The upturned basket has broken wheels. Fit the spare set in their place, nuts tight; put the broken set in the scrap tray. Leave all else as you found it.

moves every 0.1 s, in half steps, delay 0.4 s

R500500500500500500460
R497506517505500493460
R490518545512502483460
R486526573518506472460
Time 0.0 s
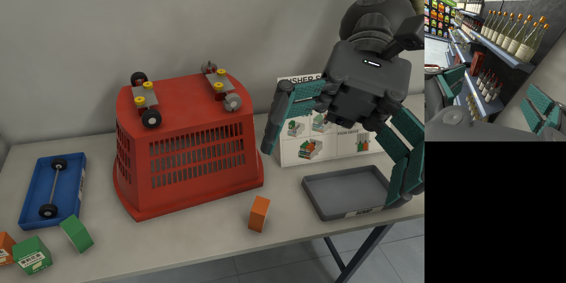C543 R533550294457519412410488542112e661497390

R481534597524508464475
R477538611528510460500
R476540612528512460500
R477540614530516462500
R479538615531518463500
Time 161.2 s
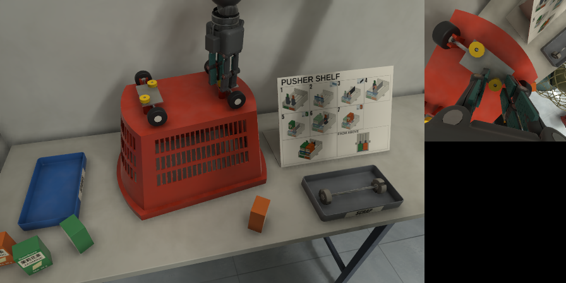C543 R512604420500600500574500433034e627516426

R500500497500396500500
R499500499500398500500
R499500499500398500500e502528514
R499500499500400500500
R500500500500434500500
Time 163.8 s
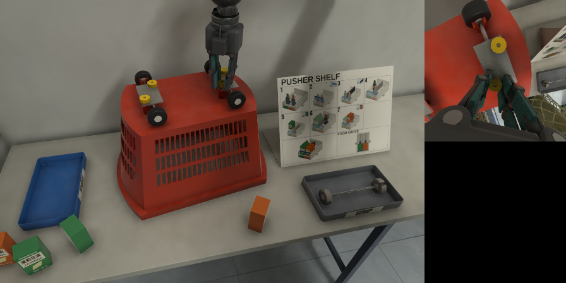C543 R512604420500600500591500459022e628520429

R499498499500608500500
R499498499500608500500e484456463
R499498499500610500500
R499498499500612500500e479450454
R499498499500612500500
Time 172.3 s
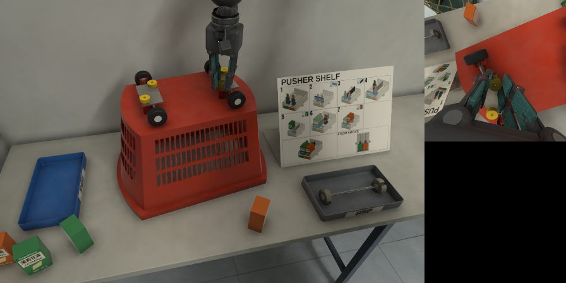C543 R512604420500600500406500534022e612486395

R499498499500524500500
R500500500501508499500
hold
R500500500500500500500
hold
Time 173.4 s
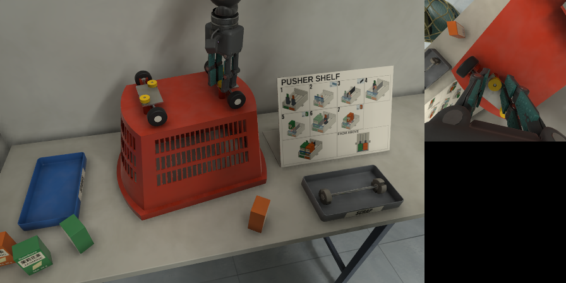C543 R512604420500600500425500566034e606482386

R499498496500394500500
R500498497500394500500e530550556
R500500500501394499500
R500500500501394499500e524550549
R499500499500396500500
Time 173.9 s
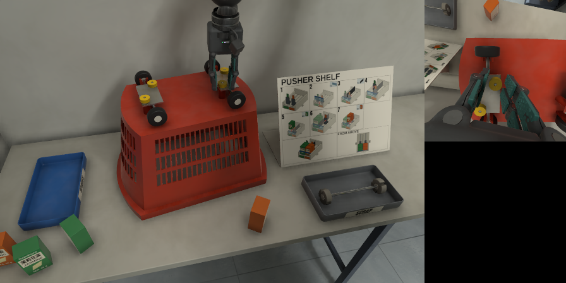C543 R512604420500600500402500482034e617492404

R500500500500394500500e520548542
R501500499500394500500
R500500497500394500500e513544534
R499500499501394499500
R500500500500394500500e509540527
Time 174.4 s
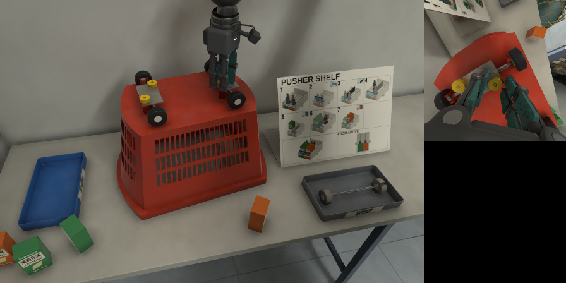C543 R512604420500600500464500407034e624505417

R500500497500394500500
R501500499500394500500e508538523
R499498499500394500500
R499500499501394499500e505534520
R499498499501398499500
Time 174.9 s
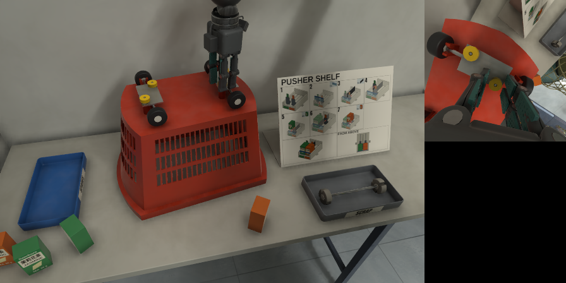C543 R512604420500600500561500421034e628517426

R501500499500430500500
R500500497500472500500
R500500497500494500500
hold
R500498500500500500475
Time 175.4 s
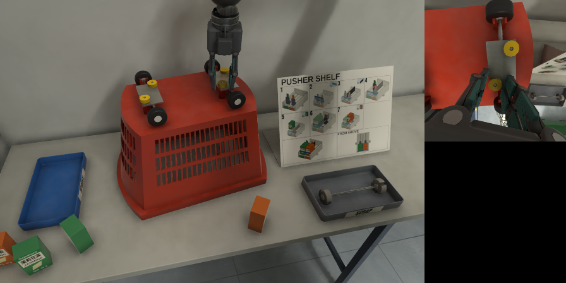C543 R512604420500600500600500509034e629526432

hold
hold
hold
R500500497500502500500
R500500497500532500500
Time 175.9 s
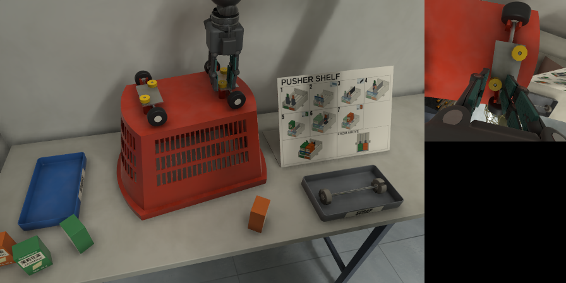C543 R512604420500600500598500522032e629527432

R499500499500574500500e497484491
R499500499500598500500
R499500499500604500500e495470483
R499500499500604500500
R499500499499604501500e495468480
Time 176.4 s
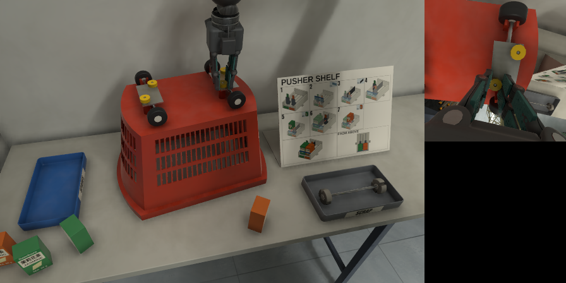C543 R512604420500600500599500512022e629525432

R499500499500604500500
R499500499500606500500e492464474
R499500499500608500500
R499500499500610500500e487458468
R499500499500606500500
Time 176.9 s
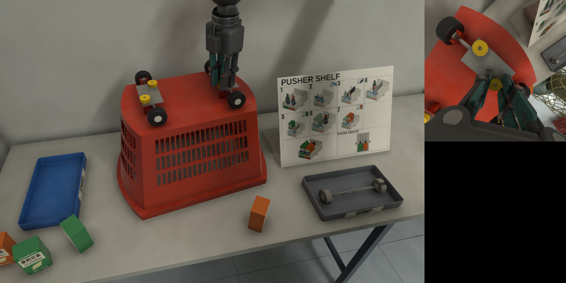C543 R512604420500600500566500425022e628518427

R499500499500580500500e488468473
R499500499500552500500
R499500499500538500500
R499500499500532500500
R497500500500524500500
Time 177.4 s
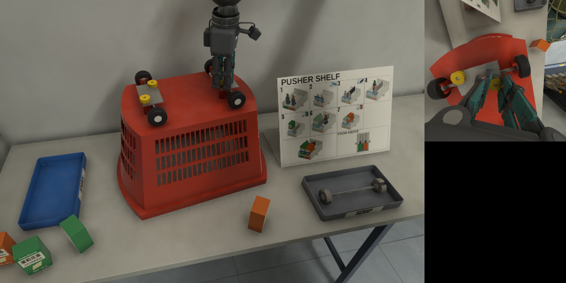C543 R512604420500600500470500405022e624506418

R497500500500516500500
R497500500500514500500e500498500
R497500500500512500500
R497500500500512500500
R497500500501512501500
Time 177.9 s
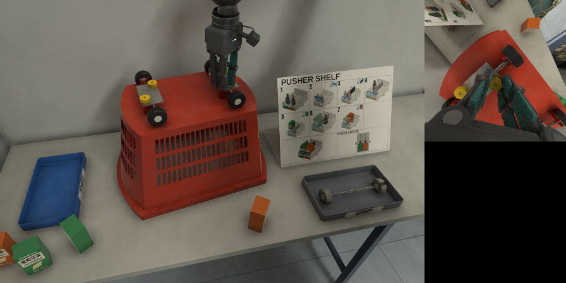C543 R512604420500600500437500422022e622501414

R499500499500500500500
hold
hold
hold
hold
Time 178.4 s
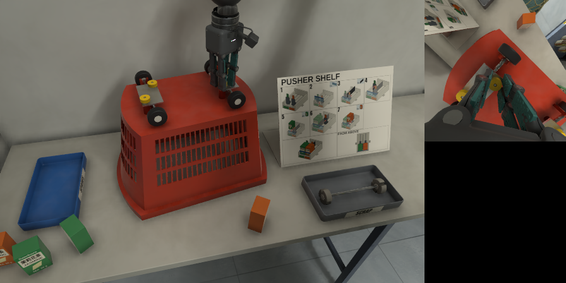C543 R512604420500600500429500430022e622500413

R499500499500500500500
R499500499500512500500
R499500499500524500500
R499500499500528500500
R499500499500526500518
R499500499500516500500
hold
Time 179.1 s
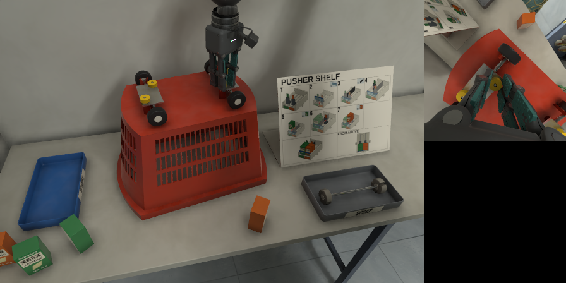C543 R512604420500600500427500431022e622500412

hold
R500494500e504502504
R500472500e511496500
R503448497503500503540e522486491
R512424489511500512540e553468475
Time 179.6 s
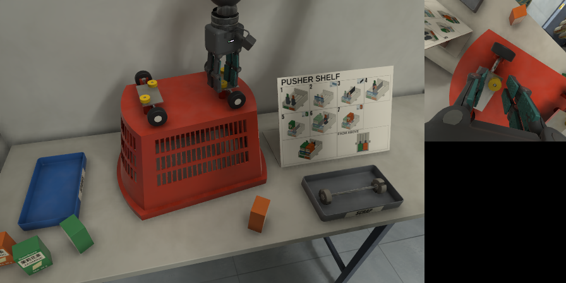C543 R512604420501600499417500444040e620497410

R523408481519500523540e588456468
R536412472528500536540e625474485
R545426466536500545530e646500501
R544440468535500547500e636510500
R537448469530500541500e616530513
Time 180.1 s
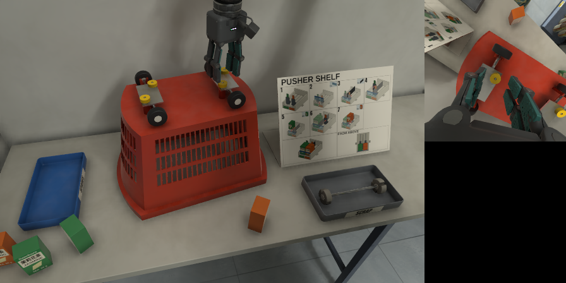C543 R513594420496600503417499444059e626494408

R525460474524500529500e582552536
R516474485515500519500e549556542
R506490497507500510500e522534526
Re505512509
hold
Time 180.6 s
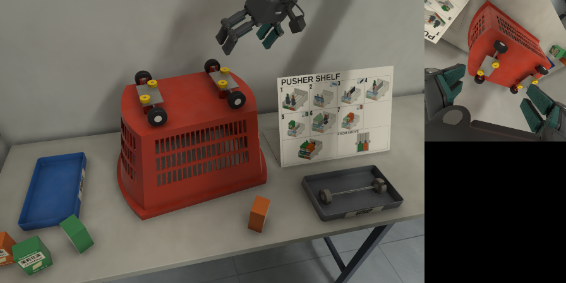C543 R523574411459586531420483442112e661494407

hold
hold
hold
hold
hold
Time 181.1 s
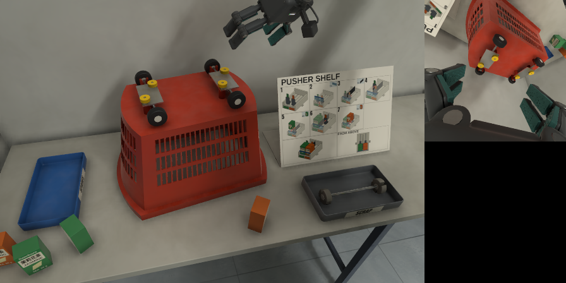C543 R525571410451579537422480441112e668502413

hold
hold
hold
hold
hold
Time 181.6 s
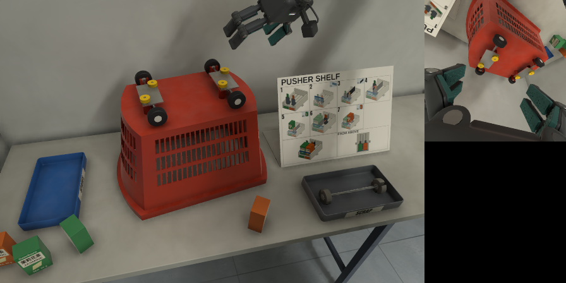C543 R526571410451579537422480441112e668502413

hold
hold
hold
hold
hold
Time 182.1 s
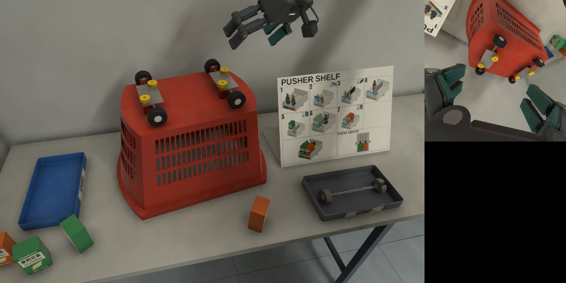C543 R526571410451579537422480441112e668502413

hold
hold
hold
hold
hold
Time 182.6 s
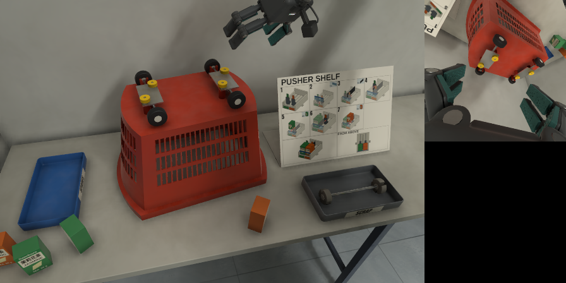C543 R526571410451579537422480441112e668502413

done
